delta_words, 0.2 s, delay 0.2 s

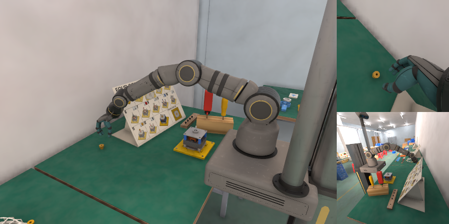R -287 508 905, 1 100 -2, -88 2 48, 34, tips 13 16 105, 20 63 105, 5 62 105. Base. Camera 577, 0 40 92, 100 -1 0

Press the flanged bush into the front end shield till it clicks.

R left 2 down 8 away 1 tipaway 0 open 1t501499500i500501500m500501500 B500500500
